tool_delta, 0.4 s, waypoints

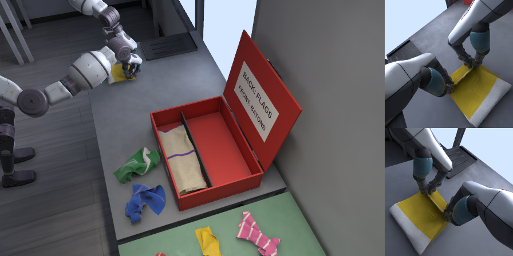R -339 1223 1352, -29 96 -2, 73 23 65, 0, tips 21 45 154, 30 64 155, 6 62 155. L -370 1223 1457, -24 96 -16, -97 -24 6, 0, tips 21 -45 155, 30 -64 155, 6 -61 154. Base. Camera 1254, 0 78 63, 100 0 0

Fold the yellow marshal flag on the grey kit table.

R497503501496497499515t500495499i500513499m500515499 L499496500505496501515t500506498i500487500m500485499 B500500500
